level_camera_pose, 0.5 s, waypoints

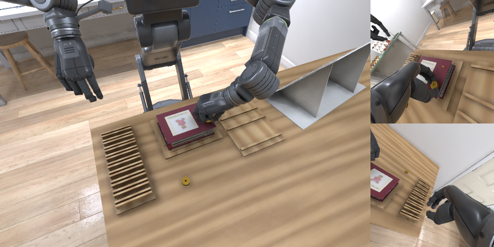R -241 358 387, 0 100 0, 32 0 -95, 10, tips 15 34 124, 24 59 125, 7 59 125, -10 40 66, -22 39 60. L 75 496 409, -2 100 0, 97 2 -26, 15, tips 16 -32 124, 24 -63 125, 6 -62 125, -10 -42 57, -22 -41 51. Base. Camera 556, 0 79 62, 100 0 0
R440589347500600500532500405010t500500500i500500500m500500500r500500500l500500500 L519624352498600500597502474015t500500500i500500500m500500500r500500500l500500500 B500500500

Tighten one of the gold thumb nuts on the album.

R440590347500600500532500405010t501500500m501500500l500499499 L519624352498600502574502433000t499485495i498508498m500507497r499499499l501500500 B501500500
